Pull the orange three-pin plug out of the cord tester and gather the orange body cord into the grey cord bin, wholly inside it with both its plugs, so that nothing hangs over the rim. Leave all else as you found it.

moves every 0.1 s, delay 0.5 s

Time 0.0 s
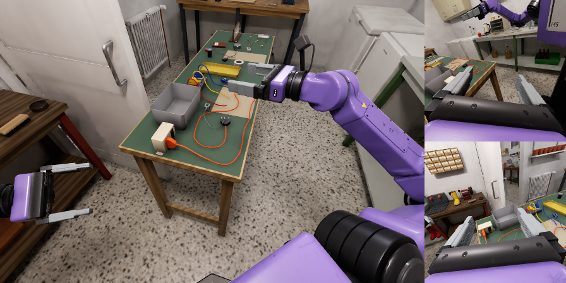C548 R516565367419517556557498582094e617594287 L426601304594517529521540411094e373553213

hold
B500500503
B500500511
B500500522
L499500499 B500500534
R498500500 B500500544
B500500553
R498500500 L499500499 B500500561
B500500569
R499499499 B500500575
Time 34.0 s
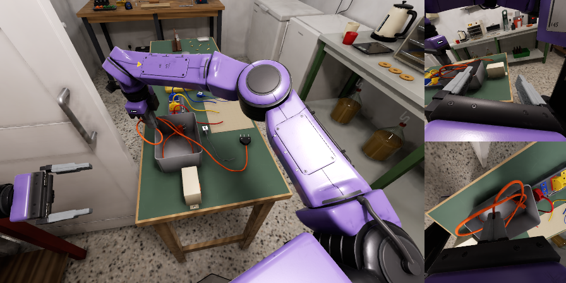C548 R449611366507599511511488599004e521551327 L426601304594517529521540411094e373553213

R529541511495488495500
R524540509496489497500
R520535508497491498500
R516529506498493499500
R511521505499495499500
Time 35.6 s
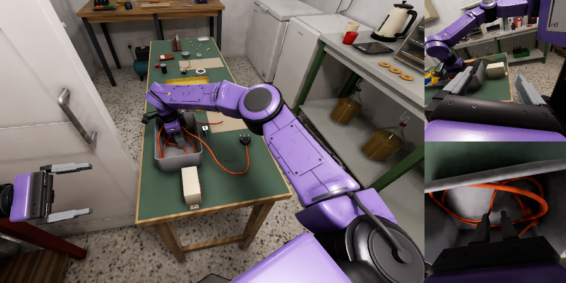C548 R468641375520598500478504597026e526566332 L426601304594517529521540411094e373553213

R497432500501503500500
R496424499501505500500
R498422497502508501500
R504429491507515505500
R512438483512523511500
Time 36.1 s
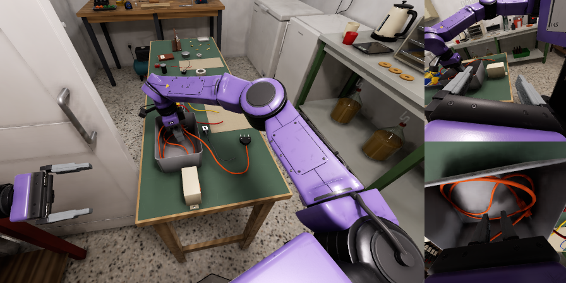C548 R467629375520598501478504597026e526559331 L426601304594517529521540411094e373553213

R520452476516529517500
R525463472517532521500
R527472469516533525500
R526478468515533527500
R525481468514533528500
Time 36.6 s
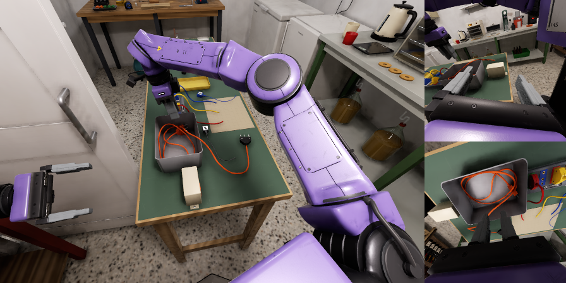C548 R468600373516599505493496600026e531544327 L426601304594517529521540411094e374553213

R526484468512532530514e573518490
R527485469510531531500e568525488
R527487469508529532528e565530485
R524489472506525530500e555529483
R520492476504521527506e546526482
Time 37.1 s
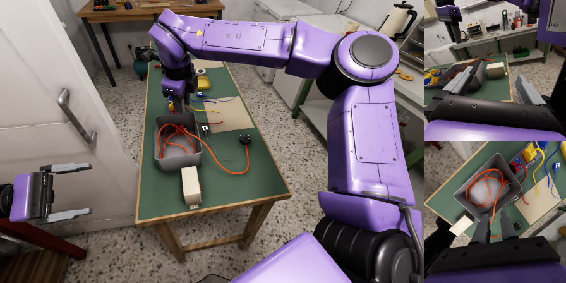C548 R477588362490596526541480589026e564540326 L426601304594517529521540411094e373553213

R515494482502515520500e533520485
R510496487501511514500
R506498493501506508500
hold
hold
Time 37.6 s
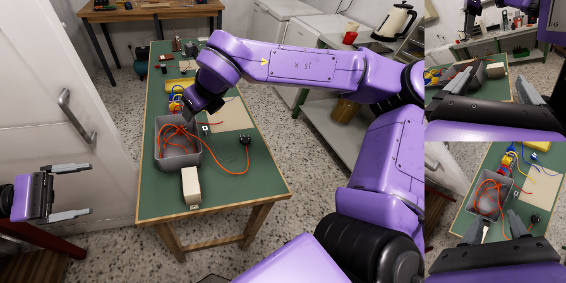C548 R488582349464581547579499562060e589550321 L426601304594517529521540411094e373553213

hold
hold
R502501500501497497500
R505503501502494494500
R509506503505489489500
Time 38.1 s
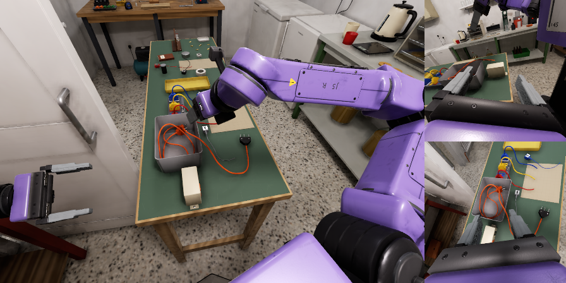C548 R491581347460576551583506556060e595554318 L426601304594517529521540411094e373553213

R514509505508484484497
R519513507511478478500
R523516508513473474500
R525517508513469471500
R526519508513467469500
R526520509512466468500
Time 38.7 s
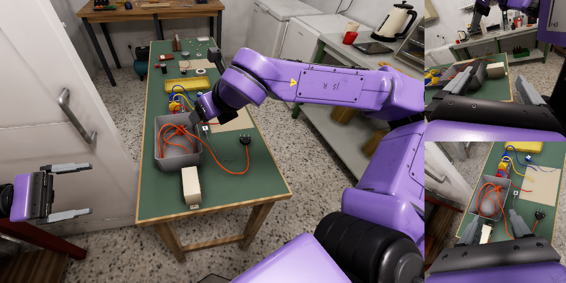C548 R494583348463578550575493566057e596554317 L426601304594517529521540411094e373553213

R526521509511466468500
R526522509510466468500
R526522509509466468497
R527523509508465468500
R527524509507465468500
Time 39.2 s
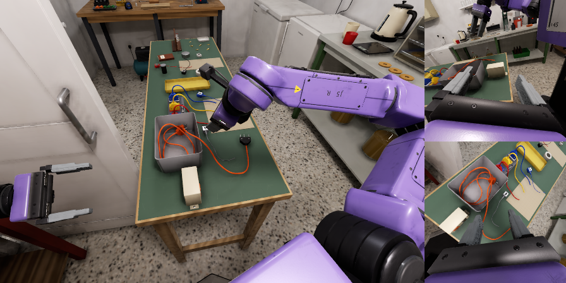C548 R503590351472581551535459584057e600557314 L426601304594517529521540411094e373553213

R527526509506465468500
R526528508505465468500
R526530508504464468500
R526532509503464468497
R526535509502464468500
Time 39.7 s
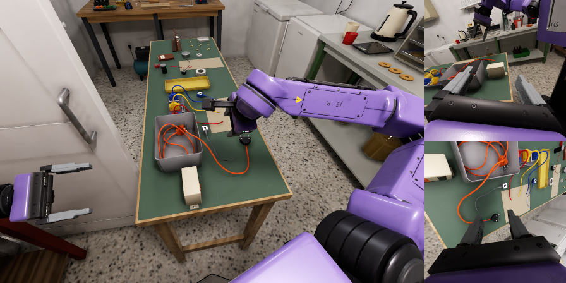C548 R514600355486584552466447577054e604562312 L426601304594517529521540411094e373553213

R526538509501465469500
R523539507500469471500
R520538506499473475500
R515533504499480481500
R511526503499486487500
